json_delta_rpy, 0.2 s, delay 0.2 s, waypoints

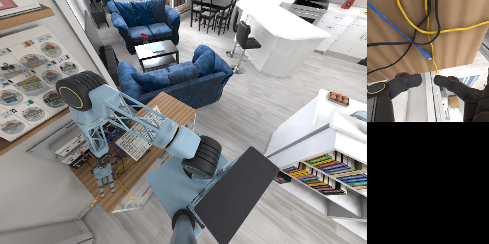R 477 518 922, -8 49 -87, -99 3 10, 22, tips 0 -24 158, 30 125 157, 0 22 160, -30 124 158. Base. Camera -7 158 1899, 41 -35 -84, -65 -76 0

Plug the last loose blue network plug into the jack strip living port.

{"arm": {"position": {"x": 1.1, "y": 4.3, "z": -14.0}, "rotation": {"roll": -1.6, "pitch": -0.9, "yaw": 7.9}, "thumb": {"thumb_x": 0.0, "thumb_y": -0.6, "thumb_z": 0.1}, "index": {"index_x": 0.0, "index_y": -0.1, "index_z": 0.1}, "middle": {"middle_x": 0.0, "middle_y": -0.1, "middle_z": 0.1}, "ring": {"ring_x": 0.0, "ring_y": 1.8, "ring_z": -1.8}}}
